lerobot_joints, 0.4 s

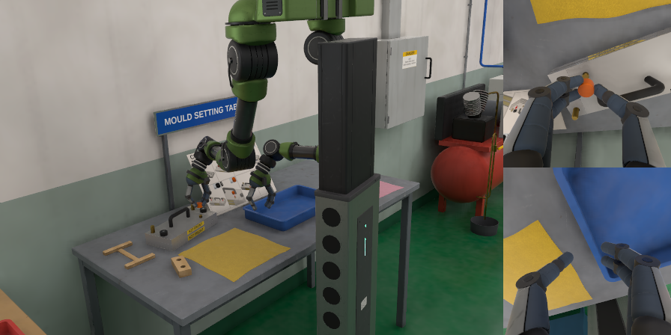R joints -6 -25 113 35 -68 117, 331 -136 96, 0 0 -100, -47 -88 0, 41, tips 0 -29 145, 12 28 146, -12 28 147. L joints -32 22 66 -39 -97 -79, 542 10 117, 0 0 -100, 34 94 0, 14, tips 0 17 145, 12 -14 146, -12 -15 146. Torso joints 830. Base. Camera -740 1349 833, 57 -76 -30, -81 -59 -5
{"right_j1.pos": -6.1, "right_j2.pos": -24.9, "right_j3.pos": 113.4, "right_j4.pos": 35.1, "right_j5.pos": -67.6, "right_j6.pos": 116.6, "right_grip.pos": 32, "right_thumb_x.pos": 0.0, "right_thumb_y.pos": -29.4, "right_thumb_z.pos": 145.5, "right_index_x.pos": 11.5, "right_index_y.pos": 28.5, "right_index_z.pos": 146.3, "right_middle_x.pos": -11.5, "right_middle_y.pos": 28.1, "right_middle_z.pos": 146.6, "left_j1.pos": -32.4, "left_j2.pos": 22.1, "left_j3.pos": 66.2, "left_j4.pos": -39.3, "left_j5.pos": -96.8, "left_j6.pos": -79.1, "left_grip.pos": 11, "left_thumb_x.pos": 0.0, "left_thumb_y.pos": 16.7, "left_thumb_z.pos": 144.7, "left_index_x.pos": 11.5, "left_index_y.pos": -13.8, "left_index_z.pos": 146.3, "left_middle_x.pos": -11.5, "left_middle_y.pos": -15.0, "left_middle_z.pos": 146.5, "t1.pos": 830.2, "forward.pos": 0.0, "left.pos": 0.0, "turn_left.pos": 0.0}

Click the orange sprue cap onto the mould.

{"right_j1.pos": -6.1, "right_j2.pos": -24.9, "right_j3.pos": 113.4, "right_j4.pos": 35.1, "right_j5.pos": -67.6, "right_j6.pos": 116.6, "right_grip.pos": 32, "right_thumb_x.pos": 0.0, "right_thumb_y.pos": -29.3, "right_thumb_z.pos": 145.5, "right_index_x.pos": 11.5, "right_index_y.pos": 28.0, "right_index_z.pos": 146.3, "right_middle_x.pos": -11.5, "right_middle_y.pos": 27.9, "right_middle_z.pos": 146.5, "left_j1.pos": -32.5, "left_j2.pos": 23.5, "left_j3.pos": 58.3, "left_j4.pos": -39.0, "left_j5.pos": -91.5, "left_j6.pos": -75.3, "left_grip.pos": 0, "left_thumb_x.pos": 0.0, "left_thumb_y.pos": 5.6, "left_thumb_z.pos": 140.7, "left_index_x.pos": 11.5, "left_index_y.pos": -5.1, "left_index_z.pos": 143.2, "left_middle_x.pos": -11.5, "left_middle_y.pos": -4.3, "left_middle_z.pos": 142.6, "t1.pos": 830.2, "forward.pos": -0.1, "left.pos": 0.0, "turn_left.pos": 0.0}
